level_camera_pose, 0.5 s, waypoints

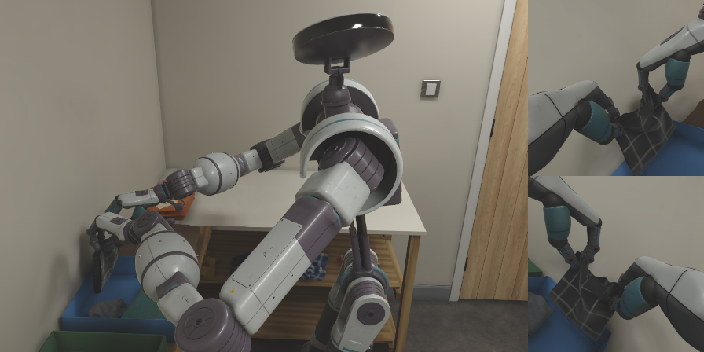R -478 795 1375, -53 83 -15, -80 -56 -24, 0, tips 27 55 151, 30 74 156, 6 68 155. L -481 775 1242, -49 83 25, 75 55 -37, 0, tips 25 -50 152, 31 -70 154, 7 -64 150. Base. Camera 1815, 0 41 91, 100 0 0
R380699594447583485420444476000t500500500i500500500m500500500 L380694561451583525575555463000t500500500i500500500m500500500 B500500500

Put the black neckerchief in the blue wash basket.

R385719593448585487418447479000t501509497i500493498m500499500 L386712560454585525576552460000t503487495i499509497m500501499
